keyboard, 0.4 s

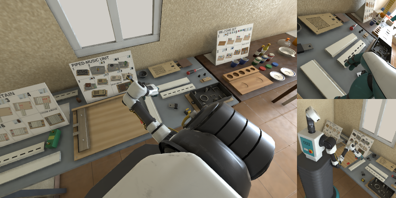R 6 636 490, -4 99 15, 78 -6 62, 74, tips 15 4 125, 24 94 126, 6 92 125, -10 40 66, -21 39 59. Base. Head -42 54. Camera 1542, 0 81 58, 100 0 0

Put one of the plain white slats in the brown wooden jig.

> d2 f20 s4 e12 j2 z5 ring 0 0 -1
